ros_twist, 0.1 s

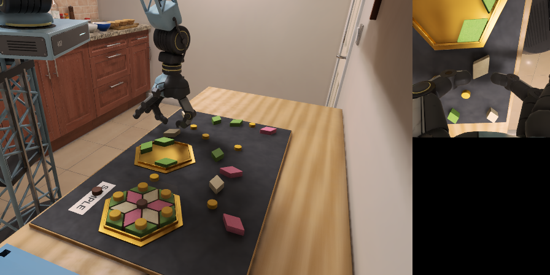R 534 -123 53, 0 0 -100, -88 47 0, 34, tips 0 -30 158, 30 124 157, 0 27 160, -30 124 157. Camera 610 -1037 478, 4 89 -46, 100 -2 5

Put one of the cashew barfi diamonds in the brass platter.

twist: {linear: {x: 0.003, y: -0.001, z: -0.016}, angular: {x: 0.00, y: 0.00, z: 0.00}}
gripper: {position: 0.034}
thumb: {thumb_x: 0.000, thumb_y: 0.000, thumb_z: 0.000}
index: {index_x: 0.000, index_y: 0.000, index_z: 0.000}
middle: {middle_x: 0.000, middle_y: 0.000, middle_z: 0.000}
ring: {ring_x: 0.000, ring_y: 0.000, ring_z: 0.000}
